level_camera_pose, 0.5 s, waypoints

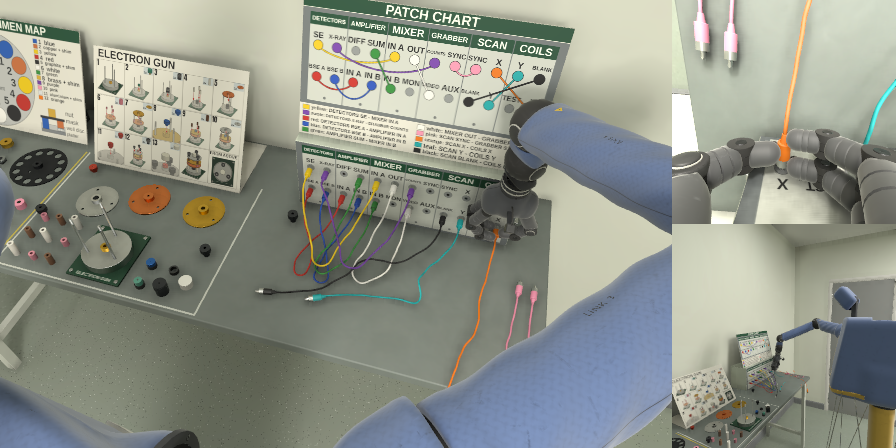R 356 931 782, 4 99 16, -97 0 25, 5, tips 0 -15 158, 15 11 159, -15 14 161. Base. Camera 1843, 0 75 66, 100 0 0
R589733446504599516403500525005t500500500i500500500m500500500 B500500500

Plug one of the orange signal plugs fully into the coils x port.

R589732447504599516403500525000t500505497i500497499m500496497
